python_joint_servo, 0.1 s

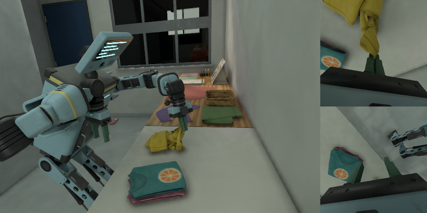R joints 137 73 -79 144 -65 102 10, 303 -285 194, 1 0 -100, -89 45 -1, 60. L joints 129 -1 -95 59 -87 80 10, 621 -53 133, 19 -9 -98, 76 65 9, 4. Torso joints 355. Base. Camera 724 -956 556, -22 92 -31, 97 21 -7
right.servo_j([2.397, 1.281, -1.378, 2.508, -1.143, 1.774, 0.176])
right.gripper.move(0.060)
left.servo_j([2.250, -0.017, -1.654, 1.034, -1.523, 1.400, 0.182])
left.gripper.move(0.004)
torso.move(0.355)
base.move(0.000, 0.000, 0.000)

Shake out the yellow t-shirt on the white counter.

right.servo_j([2.392, 1.216, -1.390, 2.496, -1.156, 1.754, 0.312])
left.servo_j([2.258, 0.039, -1.648, 1.058, -1.539, 1.370, 0.270])
left.gripper.move(0.001)
